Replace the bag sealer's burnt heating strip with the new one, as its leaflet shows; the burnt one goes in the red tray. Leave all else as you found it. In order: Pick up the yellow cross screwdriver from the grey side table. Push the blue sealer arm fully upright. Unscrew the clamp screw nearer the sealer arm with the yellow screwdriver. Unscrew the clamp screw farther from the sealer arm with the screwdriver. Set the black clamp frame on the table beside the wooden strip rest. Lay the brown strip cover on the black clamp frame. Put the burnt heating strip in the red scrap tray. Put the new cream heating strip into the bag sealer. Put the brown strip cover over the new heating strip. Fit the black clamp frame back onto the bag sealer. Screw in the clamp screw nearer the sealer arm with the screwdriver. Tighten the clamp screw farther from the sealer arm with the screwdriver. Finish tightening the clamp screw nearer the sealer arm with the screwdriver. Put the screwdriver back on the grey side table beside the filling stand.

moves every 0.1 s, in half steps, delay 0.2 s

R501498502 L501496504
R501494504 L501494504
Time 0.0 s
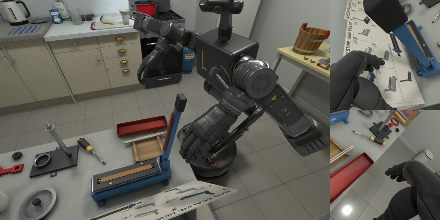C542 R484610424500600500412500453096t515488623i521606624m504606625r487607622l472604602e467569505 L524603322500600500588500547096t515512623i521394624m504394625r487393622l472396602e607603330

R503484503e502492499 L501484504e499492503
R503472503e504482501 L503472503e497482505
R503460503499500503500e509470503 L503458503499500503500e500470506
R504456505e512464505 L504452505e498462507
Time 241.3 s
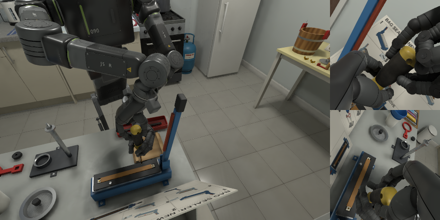C542 R476605333516599500402516487027t515526624i524566625m506568625r490543556l478542551e420542359 L474619328471517406405500530008t515465625i524442626m506442625r490460566l478461560e506599443

hold
R499498503i498490497
hold
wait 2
R499502503500498500500t502517495i498492497m500492497
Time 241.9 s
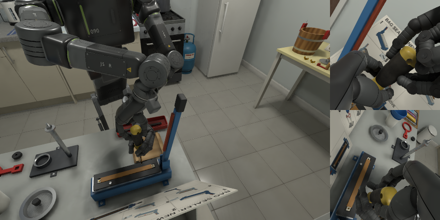C542 R476605333516599500402516487027t515525624i524566625m506568625r490543556l478542551e420542359 L474619328471517406405500530008t515465625i524442626m506442625r490460566l478461560e506599443

R499506504500494500500t501508498i499496499m500496499
R497506505500484500500t500499500i501500500m500501500
R499504503500470500500i501501500
R500500500501436502500t500499500i500502500m500502500
R502494499501402504500t500499500i500503500m500503500
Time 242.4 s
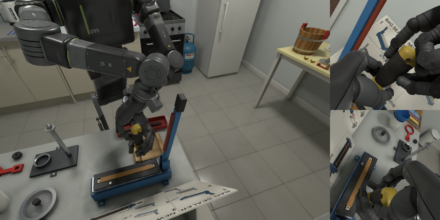C542 R476606334516599502404516476030t515523624i524567625m506569625r490543556l478542551e419542358 L474619328471517406405500530008t515465625i524442626m506442625r490460566l478461560e506599443

R501484502499382504500t500497500i500504500m500504500e445462473
R501478504499378504500t500492500i500510500m500510500r500498504l501498503e439458473
R502474506499378504500t500488500i500514500m500512500r500499503l500499503e438460476
R504476505500378506500r500498507l500499504e432472477
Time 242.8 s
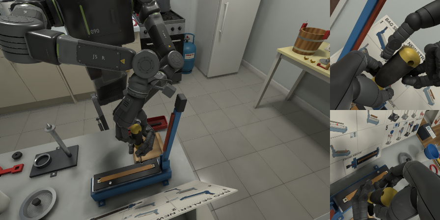C542 R476604334508599511445514418038t515520624i524572625m506574625r490543557l478542552e409536353 L474619327471517406405500530008t515465625i524442626m506442625r490460566l478461560e506599443

R504482505502378506500r500500504l500499502e431480480
R503486503502380506500r500500504l500500502e429488482
R501492504502378506500r500500502l501498503e434498485
R501494504503378503500r500500502e439506488
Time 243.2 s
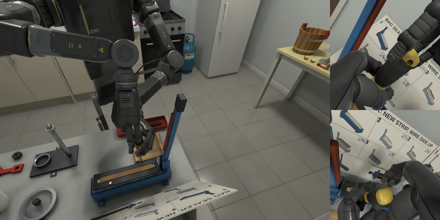C542 R477600335493599512524514404058t515510624i524583625m506584625r490541563l478540556e396531349 L474620328471517406405500530008t515465625i524442626m506442625r490460566l478461560e506599443

R501498504503388503500r500500502l501499503e458504492
R501498504503398503500r500500502
R503496503503402503500r500499501
R501498504503404503500e497528497
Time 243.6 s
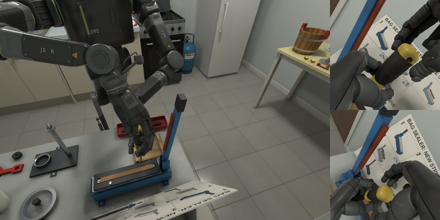C542 R476600335483598504585517450059t515510624i524583625m506584625r490541565l479539559e387532347 L474619327471517406405500530008t515465625i524442626m506442625r490460566l478461560e506599443

R501498504501402504500
R500498506501400504500e521530500
R500498506501398504500e535524504
R499498504501394504500
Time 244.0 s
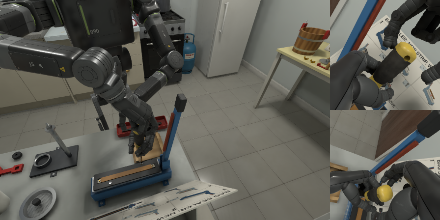C542 R476600335481598493597520514059t515510624i524583625m506584625r490540566l479539559e387537347 L474619327471517406404500530008t515465625i524442626m506442625r490460566l478461560e506599443

R499500504502386506500
R499498504502378506500e587518523
R497498505502376506500
R497496505502376506500
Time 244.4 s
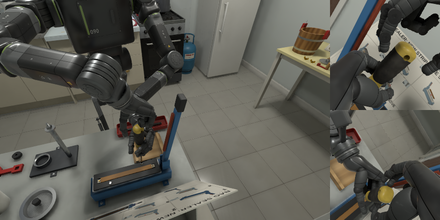C542 R476600334488598482559522578059t515510624i524583625m506584625r490540566l479539559e400542349 L474620327471517406404500530008t515465625i524442626m506442625r490460566l478461560e506599443

R495500506502378508500 Lr500499500
R497496503502406506500
R497496503499452504500
hold
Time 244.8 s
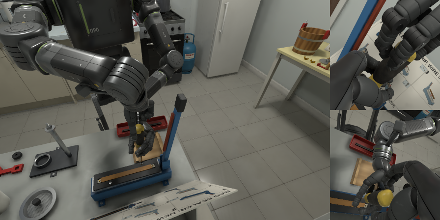C542 R477600335502598480482520596059t515510624i524583625m506584625r490540566l479539559e417543357 L474619328471517406405500530008t515465625i524442626m506442625r490460566l478461560e506598443

hold
hold
Lr500501500
R501498502t500501500i500499500
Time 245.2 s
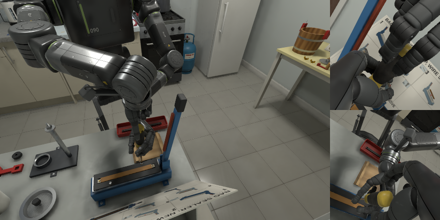C542 R476600335502598479479521596059t515510624i524583625m506584625r490540566l479539559e418542358 L474619327471517406405500530008t515465625i524442626m506442625r490459566l478461560e506598443

R504502501499498503500t500505500i500494500m500496500
R509508501499494504500
R508514504500494506500t500505500i500495500m500496500 Lr500499500
R504516505t500504500i500495500m500496500
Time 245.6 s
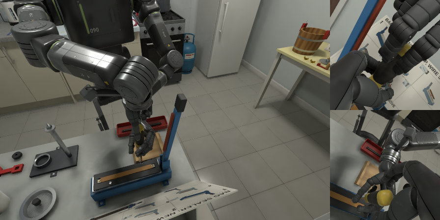C542 R478601335500598479477520595050t515514624i524578625m506580625r490540566l479539559e421543360 L474619327471517406404500530008t515465625i524442626m506442625r490460566l478461560e506598443

R499516503498502501500t500504500m500496500
R496512501t500504500i500496500m500496500
R496508501t500504500i500496500m500496500
R497504503500502500500t500504500i500496500m500496500
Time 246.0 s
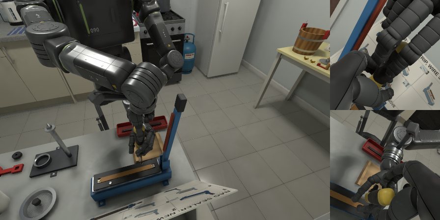C542 R478604335499598478477521595042t515518624i524574625m506576625r490540566l479539559e423544361 L474619328471517406405500530008t515465625i524442626m506442625r490459566l478461560e506598443

Rt500504500i500496500m500496500
R499498503500502500500t500504500i500496500m500496500
R499498503500502500500t500504500i500496501m500496501
Rt500504500i500496501m500496501
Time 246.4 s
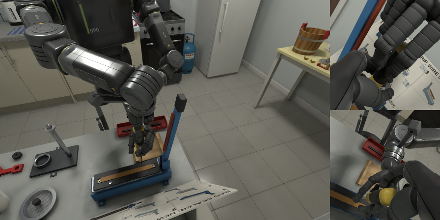C542 R478605335499598479478521595033t515522624i524569625m506571625r490540566l479539559e423545361 L474619328471517406405500530008t515465625i524442626m506442625r490459566l478461560e506598443

R496498501499532496500t499500500i500495500m500496500
R496498499498578492500t500502499i500498499m500499499
R491500497497614490500t501510497i499496498m500496498r500500499l500500499e394508443 Lr499501500
R490502495499624490500t502519495i499494498m500494498r500500497l501500497e381504449
